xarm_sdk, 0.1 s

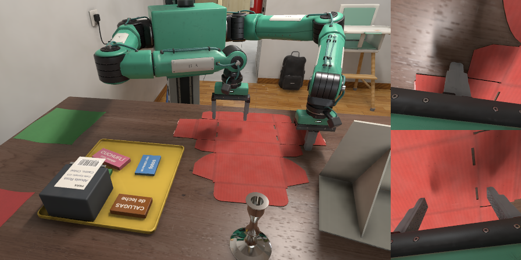R 515 54 53, -1 0 -100, -37 -93 1, 100. L 703 256 12, 0 0 -100, -36 -93 0, 0. Base. Camera 1264 -242 504, -82 18 -54, 23 97 -2
right.set_servo_cartesian([515.3, 53.5, 53.5, 179.6, 0.4, -21.5])
right.set_gripper_position(772)
left.set_servo_cartesian([702.9, 256.2, 12.0, 179.8, 0.0, -21.1])
left.set_gripper_position(0)
base.move(0.0, 0.0, 0.0)

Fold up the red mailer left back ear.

right.set_servo_cartesian([542.7, 75.7, 33.4, 179.9, 0.1, -21.5])
left.set_servo_cartesian([703.7, 256.8, 10.8, 179.8, -0.1, -21.2])
